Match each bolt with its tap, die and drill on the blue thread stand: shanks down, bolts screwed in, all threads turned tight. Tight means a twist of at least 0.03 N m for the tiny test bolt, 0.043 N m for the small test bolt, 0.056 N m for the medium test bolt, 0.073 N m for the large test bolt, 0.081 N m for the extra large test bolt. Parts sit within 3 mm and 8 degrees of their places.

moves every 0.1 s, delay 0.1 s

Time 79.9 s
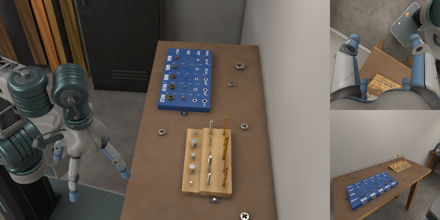C545 R458690393500600500529500596160t500407658i593500658m500593658r407500658e398634422

hold
B504500506
B514500521
B525501540
R504501501 B532502552
B532502551
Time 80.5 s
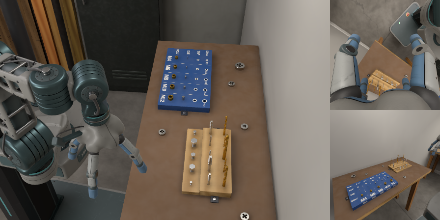C545 R471690397500600500521500598160t500407658i593500658m500593658r407500658e406634421

B526501539
R498499499 B515500521
hold
hold
R499500500
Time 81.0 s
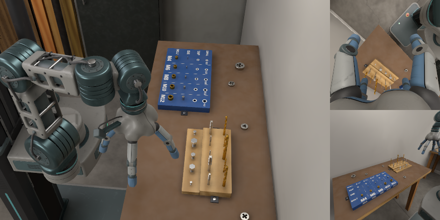C545 R487690404500600500511500599160t500407658i593500658m500593658r407500658e423634421

hold
hold
hold
hold
hold
hold
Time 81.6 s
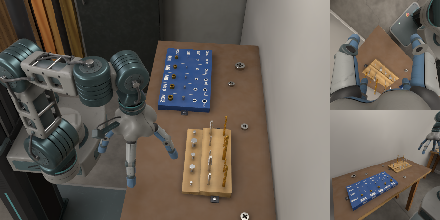C545 R486690404500600500511500599160t500407658i593500658m500593658r407500658e422634421

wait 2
R503499505t500511500i490500500m500490500r510500500e490500497
R503498512t500512500i488500500m500488500r512500500e482500495
R502500520t500511500i489500500m500489500r511500500e486500497
R504504525t500510499i490500499m500490499r510500499e494502505
R507510530t500511500i489500500m500490500r511500500e498505509
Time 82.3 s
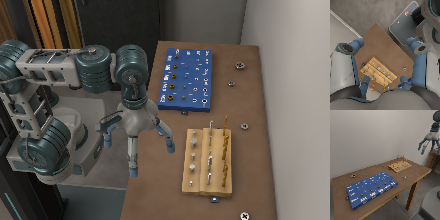C545 R487690410500600500511500599142t500420658i581500658m500581658r419500658e418634420

R508515534t500511500i489500500m500489500r511500500
R507518536t500512500i489500500m500489500r511500500
R507521535t500511500i489500500m500489500r511500500
R508522535t500511500i489500500m500489500r511500500
R507522534t500512500i489500500m500489500r511500500
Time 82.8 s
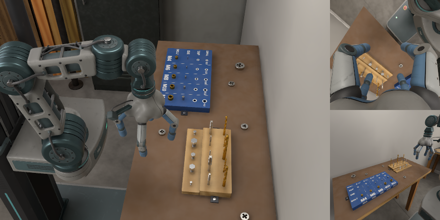C545 R491700428500600500511500599108t500438658i565500658m500565658r435500658e419635421

R507523533t500512500i489500500m500489500r511500500
R507524533t500512500i488500500m500488500r512500500
R507524534t500512500i488500500m500488500r512500500
R507524534t500512500i488500500m500488500r512500500
R507524533t500513500i487500500m500487500r513500500
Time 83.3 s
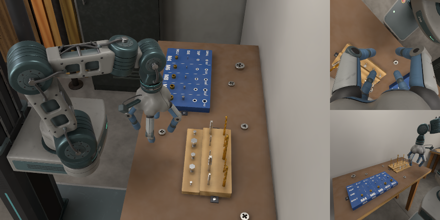C545 R495712446500600499511501599073t500457658i548500658m500549658r452500658e427635421

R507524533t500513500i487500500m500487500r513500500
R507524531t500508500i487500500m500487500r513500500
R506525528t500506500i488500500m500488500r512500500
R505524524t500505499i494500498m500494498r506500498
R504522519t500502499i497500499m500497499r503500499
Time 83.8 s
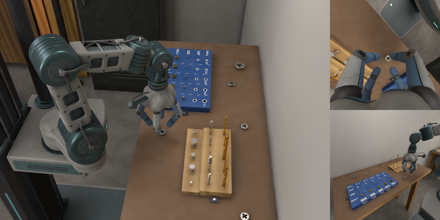C545 R498726462500600499511501599040t500472658i530500658m500530658r470500658e440634426

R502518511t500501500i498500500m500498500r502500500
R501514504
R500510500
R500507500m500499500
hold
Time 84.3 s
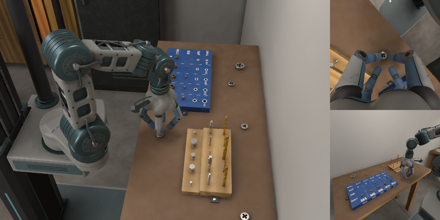C545 R499734466500600500511500599035t500473658i527500658m500528658r473500658e447634431

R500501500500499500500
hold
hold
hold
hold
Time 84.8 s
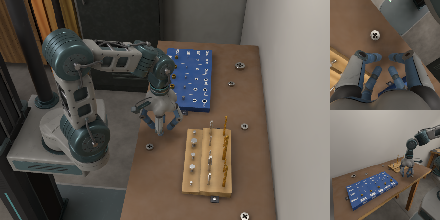C545 R499734466500600500510500600035t500473658i527500658m500528658r473500658e447634431

hold
R498495496
R494490491
R487489479
R482493469
R482499468
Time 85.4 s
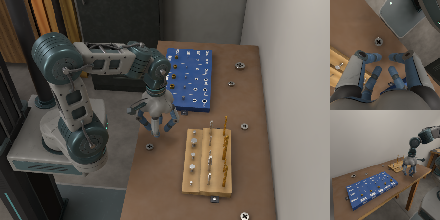C545 R496731460500600500510500600035t500473658i527500658m500528658r473500658e442634427

R485505474
R491509485
R496510494
R499507499
hold
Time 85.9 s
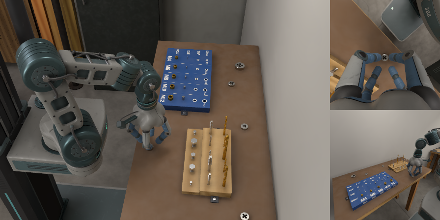C545 R490734451500600500510500600035t500473658i527500658m500527658r473500658e433634422

hold
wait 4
R500501500
R500503499
R500504499
R499505499
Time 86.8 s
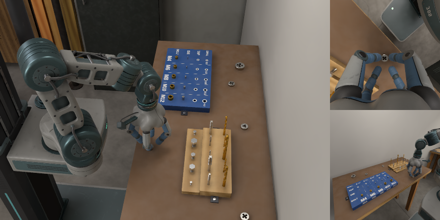C545 R490735451500600500510500600035t500473658i527500658m500527658r473500658e434634423

R499506499
R499506499
R500505499
R500505500
R500506500
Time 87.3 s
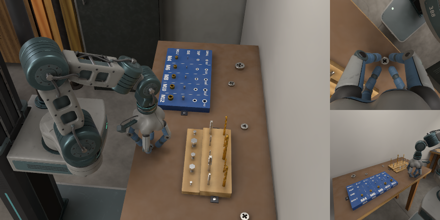C545 R490738450500600500510500600035t500473658i527500658m500527658r473500658e435634423

R500506500
R500506500
R500505500
R500500500
hold
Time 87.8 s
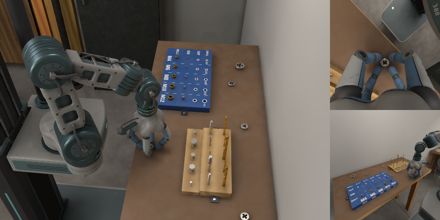C545 R490740450500600500510500600035t500473658i527500658m500527658r473500658e437634424

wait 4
R500501500
R500502500t500505500i495500500m500495500r505500500
R500503500
Rt500505500i495500500m500495500r505500500
Rt500505500i495500500m500495500r505500500
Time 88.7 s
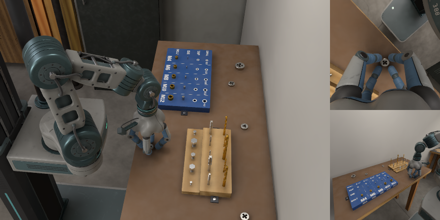C545 R490740450500600500510500600028t500477658i525500658m500524658r476500658e437634424

Rt500505500i495500500m500495500r505500500
Rt500506500i495500500m500495500r505500500
Rt500500499i499500500m500500499r506500500
Rt500503498i496500498m500496498r503500498
Rt500506497i491500496m500491496r507500496
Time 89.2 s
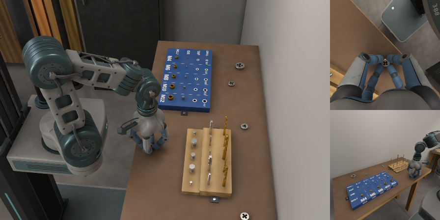C545 R490740450500600500510500600022t500480658i521500658m500521658r481500658e437634424

R499503500
Ri492500497m500492497
hold
hold
R500495500
R501486503
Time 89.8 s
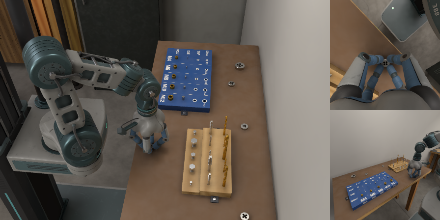C545 R490740450500600500510500600019t500482657i520500658m500520658r481500657e437634424

R506479515500501500500
R510477529500502500500
R514480540500502500500i497500499r502500499
R515485544500502500500t500501502i500500503m500501503r499500503
R511492530i500500503m500500503r499500503
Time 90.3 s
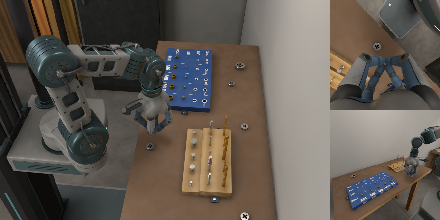C545 R494730463500600500512500599007t500486656i513500655m500513655r487500655e439634425

Rt500502501i499500502r500500502
Rt500504500i496500500m500496500r503500500
R500500499500500500500t500505500i495500500m500495500r505500500
Rt500505500i495500500m500495500
R500500501t500506500i494500500m500494500r505500500
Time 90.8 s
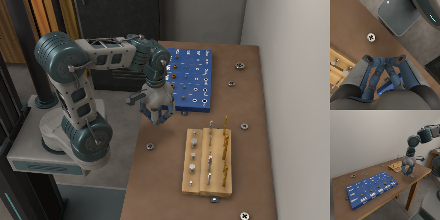C545 R496728468500600499513501599004t500489658i512500658m500512658r488500658e444634429

Rt500505499i494500499m500494499r507500499
Rt500506497i492500496m500492496r507500497
Rt500507496i491500495m500491495r508500496
Ri491500496m500491496r508500496
R500498499i491500496m500491496r508500496
R500492500t500500498i498500497m500498497r501500497
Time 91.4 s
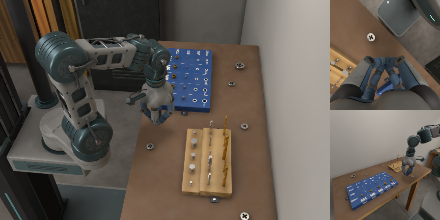C545 R496728469500600499513501599001t500490659i511500660m500511659r489500659e444634429

R500486500t500489499i509500498m500510498r491500498
R500485500t500482499i516500498m500516498r485500498
R500488500t500485499i515500499m500515499r486500500
R500493500
Ri504500500m500504500
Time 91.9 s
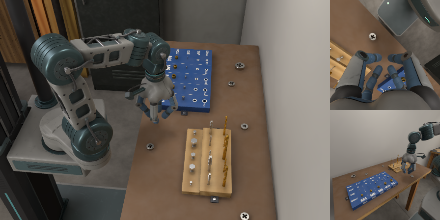C545 R496722469500600500513500599032t500474657i525500658m500525657r475500657e442634427

Ri501500500r499500500
hold
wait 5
R502491500
R506481500500501500500
R518473501500502500500
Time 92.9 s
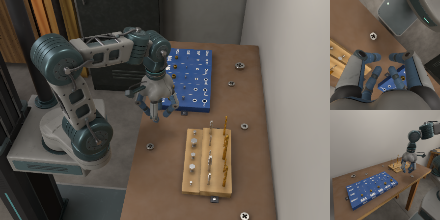C545 R497719468500600499513501599035t500473657i527500658m500527657r473500658e442634427

R531470502500503500500
R543475503500503500500
R550484503500503500500
R553492502500504500500
R554497502500504499500
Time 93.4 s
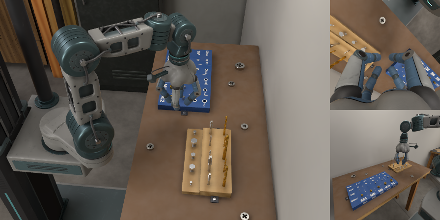C545 R516707470499600500519500598035t500473657i527500658m500527657r473500658e451634435

R554501502500505499500
R555505503500505499500
R555508503500504499500
R554510503500504499500
R552514502500505499500
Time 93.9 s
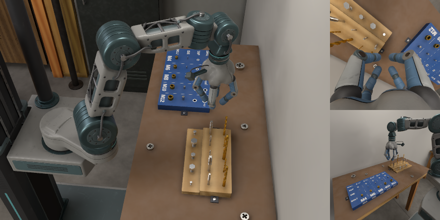C545 R544709471499600500526500596035t500473657i527500658m500527657r473500658e475638446

R551519502500505499500
R546526501500504499500
R540533501500503498500
R527539501500503498500
R514541501
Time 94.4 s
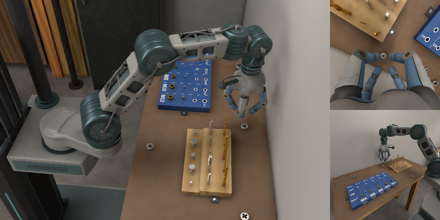C545 R568722472499600500533500594035t500473657i527500658m500527657r473500658e497650453

R505533500500501499500
R501521500e503507498
R500509500
R500503500
hold
